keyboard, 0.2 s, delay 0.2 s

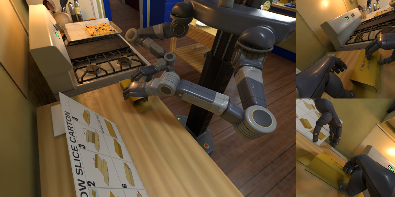R -47 561 687, -53 79 -31, -68 -61 -40, 33, tips 15 24 124, 21 71 125, 4 73 125, -12 71 122, -27 73 109. L -46 520 552, -15 95 28, 92 24 -31, 63, tips 15 -7 124, 21 -84 126, 4 -85 125, -12 -85 122, -28 -87 109. Base. Camera 1499, 1 69 72, 100 -2 0

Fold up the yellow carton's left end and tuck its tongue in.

R> x3 middle 0 -2 0 L> d9 r9 s5 k1 q5 x4 thumb -1 0 0 index 0 -1 -1
